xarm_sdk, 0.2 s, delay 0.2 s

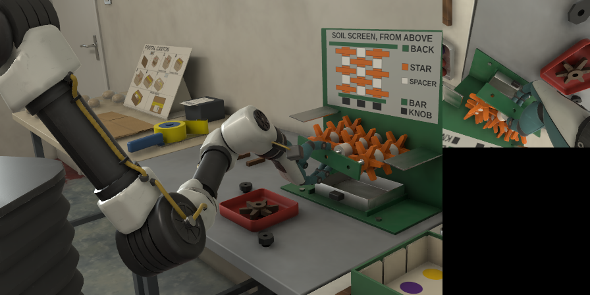R 515 -498 124, 81 -59 0, 7 9 -99, 31, tips 15 23 124, 24 69 125, 6 69 125, -10 42 56, -22 42 51. Base. Camera -504 -651 480, 89 34 -30, 33 -94 -8
arm.set_servo_cartesian([514.6, -497.8, 124.0, -89.8, 6.8, -126.0])
arm.set_gripper_position(272)
arm.move_thumb(15.0, 23.4, 124.3)
arm.move_index(23.6, 69.2, 125.2)
arm.move_middle(6.0, 69.0, 125.3)
arm.move_ring(-10.1, 42.0, 56.3)
arm.move_little(-21.8, 41.6, 51.4)
base.move(0.0, 0.0, 0.0)

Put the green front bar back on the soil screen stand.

arm.set_servo_cartesian([520.2, -502.1, 124.7, -89.7, 6.4, -126.1])
arm.set_gripper_position(143)
arm.move_thumb(16.3, 43.6, 119.1)
arm.move_index(22.5, 58.9, 122.6)
arm.move_middle(5.4, 58.7, 122.3)
arm.move_ring(-10.5, 41.5, 56.8)
arm.move_little(-21.2, 40.7, 52.1)
